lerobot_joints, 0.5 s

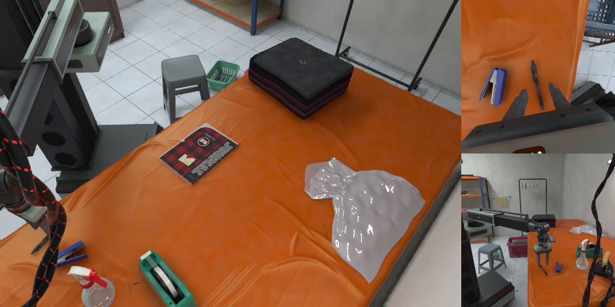R joints 86 300 0 -90 32, 109 -816 846, -1 0 -100, -89 46 1, 50. Torso joints 602. Camera 651 -1316 1778, 3 64 -77, 100 -4 0
{"j1.pos": 85.7, "j2.pos": 299.6, "j3.pos": -0.4, "j4.pos": -90.3, "j5.pos": 31.7, "grip.pos": 46, "t1.pos": 602.2}

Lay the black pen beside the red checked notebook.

{"j1.pos": 85.8, "j2.pos": 299.3, "j3.pos": -0.3, "j4.pos": -90.2, "j5.pos": 31.7, "grip.pos": 46, "t1.pos": 578.6}
